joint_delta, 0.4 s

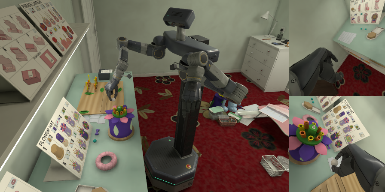R joints 30 97 -101 100 64 -54 57, 513 -35 1013, 0 0 -100, 91 42 0, 11, tips 15 30 124, 15 66 126, 6 44 66, -10 41 59, -22 41 54. L joints 105 91 -46 107 74 -107 43, 302 520 1218, 0 0 -100, -64 -77 0, 26, tips 15 -18 125, 15 -75 126, 6 -44 74, -10 -40 66, -22 -39 60. Torso joints 623. Base. Camera 736 1095 1730, -32 -79 -53, -93 38 0

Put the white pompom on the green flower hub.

R292545545385545392572489t501506498i501493499m500500500r500500500l501500500 L500501501499501499500501t500500500i500500500m500500499r500500500l500500500
